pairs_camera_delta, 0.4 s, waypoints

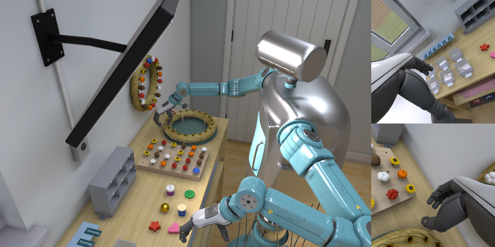R -118 2 1690, 0 83 56, -99 8 -11, 29, tips 15 25 124, 24 69 125, 6 69 125. L 56 320 873, 1 83 56, 100 3 -6, 96, tips 15 12 123, 21 -106 124, 4 -106 125. Base. Camera 1026, -1 -83 -56

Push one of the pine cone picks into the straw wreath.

R: position x=-26 y=+104 z=-131 rotation rx=-0.2 ry=-23.1 rz=-15.6 grip=+1 thumb thumb_x=+0 thumb_y=+1 thumb_z=+0 index index_x=+0 index_y=+0 index_z=+0 middle middle_x=+0 middle_y=+0 middle_z=+1 | L: position x=+0 y=+0 z=+0 | base forward=+0 left=+0 turn_left=+0.0
